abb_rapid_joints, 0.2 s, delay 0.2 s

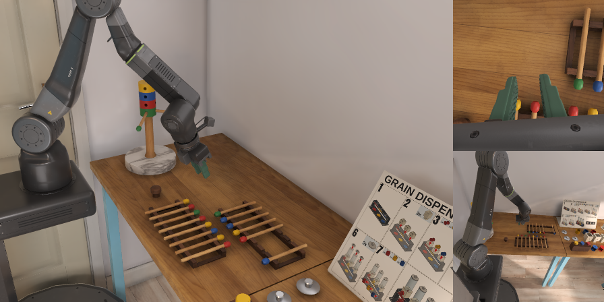R joints 32 36 98 32 33 -68, 474 -246 127, 40 9 -91, 19 -98 -1, 26. Torso joints 484. Camera -113 -1326 800, 48 76 -44, 85 -52 2
MoveAbsJ [31.6,36.1,97.6,31.9,32.5,-67.7], vmax, fine, tool0;
g_MoveTo 25.6;
Set_torso [483.9];

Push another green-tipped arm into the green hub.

MoveAbsJ [36.1,47.5,88.8,31.3,27.9,-63.0], vmax, fine, tool0;
